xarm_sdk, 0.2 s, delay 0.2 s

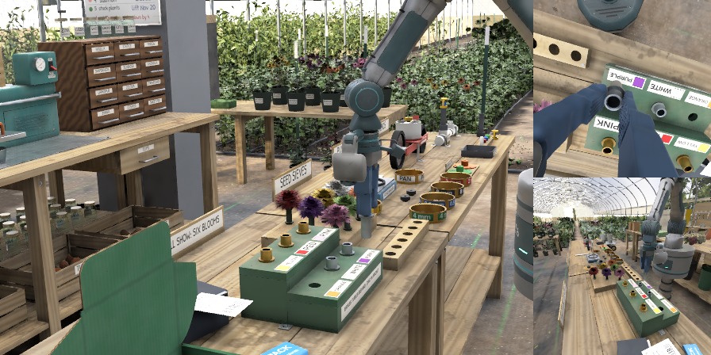R 526 52 178, -1 -1 -100, 38 92 -1, 23. Base. Camera 641 1566 613, 6 -97 -23, -100 -6 -3
arm.set_servo_cartesian([525.5, 51.8, 177.8, -179.3, -0.3, 157.6])
arm.set_gripper_position(214)
base.move(0.0, 0.0, 0.0)

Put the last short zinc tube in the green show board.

arm.set_servo_cartesian([580.2, 137.7, 176.7, -179.8, -0.2, 157.6])
arm.set_gripper_position(149)
base.move(0.0, 0.1, 0.0)
